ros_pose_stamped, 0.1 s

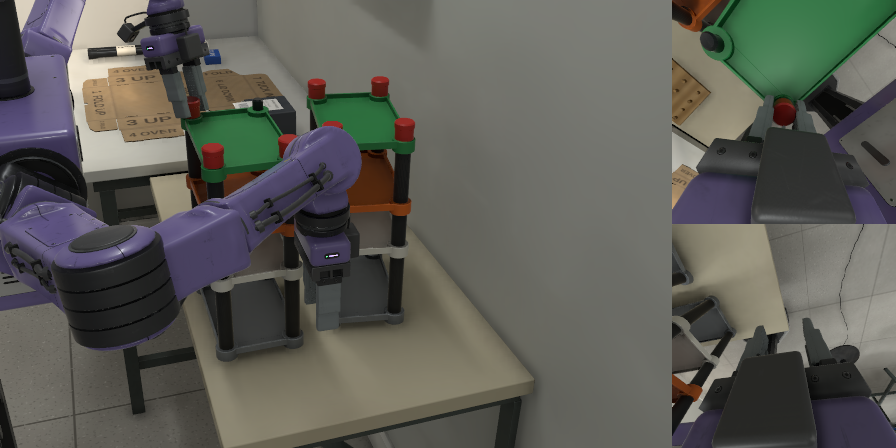R 402 -300 220, 0 0 -100, -5 -100 0, 52. L 313 115 359, 15 -20 -97, -82 -57 -1, 30. Base. Camera 137 -1114 821, 29 83 -49, 95 -32 1
right_pose: {position: {x: 0.4016, y: -0.3003, z: 0.2203}, orientation: {x: -1.000, y: 0.024, z: 0.001, w: 0.000}}
right_gripper: {position: 0.0515}
left_pose: {position: {x: 0.3125, y: 0.1147, z: 0.3589}, orientation: {x: 0.878, y: -0.461, z: 0.113, w: 0.057}}
left_gripper: {position: 0.0303}
base: {forward: 0.0000, left: 0.0000, turn_left: 0.000}

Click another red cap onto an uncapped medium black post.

right_pose: {position: {x: 0.4010, y: -0.3003, z: 0.2210}, orientation: {x: -1.000, y: 0.024, z: 0.000, w: 0.000}}
left_pose: {position: {x: 0.3113, y: 0.1147, z: 0.3647}, orientation: {x: 0.878, y: -0.462, z: 0.111, w: 0.056}}
left_gripper: {position: 0.0002}
